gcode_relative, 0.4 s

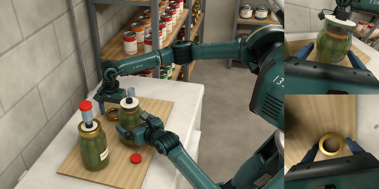R 623 -263 26, 1 0 -100, 95 -32 1, 92. L 535 -116 99, 55 -80 -22, -82 -57 0, 110. Base. Camera 465 723 797, 3 -82 -57, -100 0 -5

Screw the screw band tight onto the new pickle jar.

T2 G91 G1 X4.1 Y-6.9 Z-5.2
